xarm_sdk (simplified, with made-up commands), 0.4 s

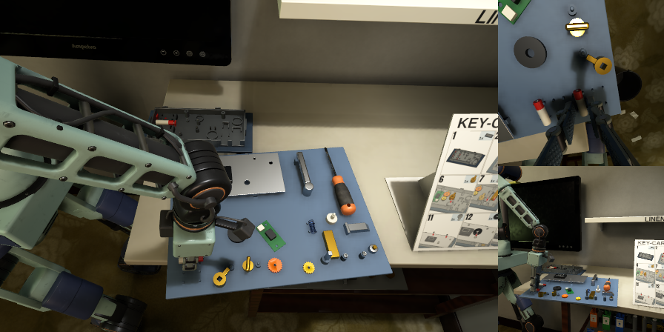R 373 -50 36, -17 -5 -98, 28 -96 0, 23. Base. Camera 506 -229 613, -7 59 -81, 99 16 3
arm.set_servo_cartesian([373.4, -49.8, 35.6, -179.8, 10.0, 16.2])
arm.set_gripper_position(141)
base.move(0.0, 0.0, 0.0)

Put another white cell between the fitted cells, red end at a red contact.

arm.set_servo_cartesian([373.4, -49.7, 35.6, -179.8, 10.0, 16.3])
arm.set_gripper_position(62)
